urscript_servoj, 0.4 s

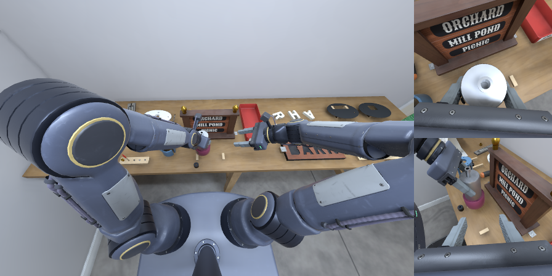R joints 29 6 9 129 48 45 56, 374 -166 217, 33 71 -62, 91 -42 0, 60. L joints -61 33 -34 127 12 1 168, 415 -3 157, 48 -27 -83, -49 -87 0, 65. Torso joints 587. Base. Head -3 56. Camera 44 -6 728, 55 -3 -83, -6 -100 0
servoj([0.5034, 0.1022, 0.1536, 2.2594, 0.8426, 0.7934, 0.9717]) # right
rq_move(117) # right
servoj([-1.0638, 0.5776, -0.5914, 2.2191, 0.2178, 0.0155, 2.9337]) # left
rq_move(105) # left
set_torso([0.587])
set_base([0.000, 0.000, 0.0000])
set_head([-0.0560, 0.9825])

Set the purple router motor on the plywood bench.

servoj([0.5039, 0.1023, 0.1538, 2.2618, 0.8446, 0.7926, 0.9682]) # right
servoj([-1.0348, 0.8141, -0.4878, 2.0908, 0.6199, -0.0795, 2.7205]) # left
rq_move(128) # left
set_base([0.000, 0.000, 0.0001])
